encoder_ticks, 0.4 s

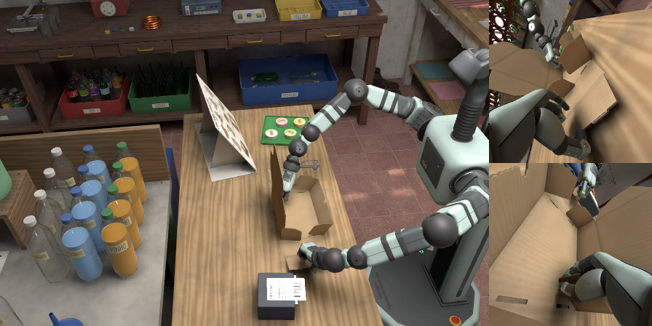R joints 118 13 28 76 0 -21 -68, 624 -76 835, 14 -6 -99, 48 88 2, 0, tips 14 33 103, 18 43 104, 3 42 103, -10 41 101. L joints 117 38 27 74 -9 -41 -97, 604 235 845, 24 -12 -96, -23 96 -17, 27, tips 15 -11 91, 13 -66 92, 5 -37 63, -9 -33 56. Torso joints 618. Base. Camera 831 1120 2069, -4 -75 -65, -99 9 -5
3389,2196,2370,2909,2048,1805,1272,0,14,33,103,18,43,104,3,42,103,-10,41,101,3381,2484,2352,2891,1941,1583,947,27,15,-11,91,13,-66,92,5,-37,63,-9,-33,56,618,0,0,2048

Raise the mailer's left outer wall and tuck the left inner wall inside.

3359,2193,2366,2893,2043,1806,1266,0,16,53,94,17,33,99,4,38,102,-10,41,100,3403,2468,2361,2905,1951,1586,970,21,19,-17,87,13,-65,92,5,-37,62,-9,-33,56,616,0,0,2048
